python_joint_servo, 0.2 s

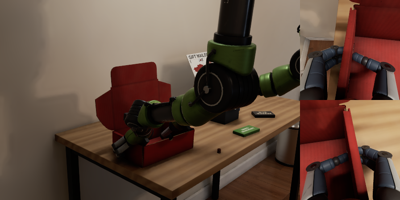R joints -14 -6 75 39 -30 70, 526 -122 9, 61 -20 -77, -18 -98 12, 3, tips 0 -9 125, 12 10 131, -12 10 130. L joints -10 -4 74 48 -41 53, 537 115 14, 64 8 -77, -1 -99 -12, 5, tips 0 12 127, 12 -10 131, -12 -10 131. Torso joints 777. Base. Camera -264 811 501, 67 -69 -27, -72 -70 1
right.servo_j([-0.246, -0.099, 1.313, 0.687, -0.521, 1.224])
right.gripper.move(0.003)
right.move_thumb(0.000, -0.009, 0.125)
right.move_index(0.012, 0.010, 0.131)
right.move_middle(-0.012, 0.010, 0.130)
left.servo_j([-0.167, -0.069, 1.299, 0.842, -0.712, 0.919])
left.gripper.move(0.005)
left.move_thumb(0.000, 0.012, 0.127)
left.move_index(0.012, -0.010, 0.131)
left.move_middle(-0.012, -0.010, 0.131)
torso.move(0.777)
base.move(0.000, 0.000, 0.000)

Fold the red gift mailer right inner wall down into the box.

right.servo_j([-0.210, -0.106, 1.297, 0.832, -0.543, 1.079])
right.gripper.move(0.000)
right.move_thumb(0.000, 0.002, 0.117)
right.move_index(0.012, -0.006, 0.121)
right.move_middle(-0.012, -0.006, 0.121)
left.servo_j([-0.112, -0.057, 1.207, 1.069, -0.727, 0.661])
left.gripper.move(0.000)
left.move_thumb(0.000, 0.013, 0.127)
left.move_index(0.012, -0.005, 0.128)
left.move_middle(-0.012, -0.003, 0.128)
torso.move(0.776)
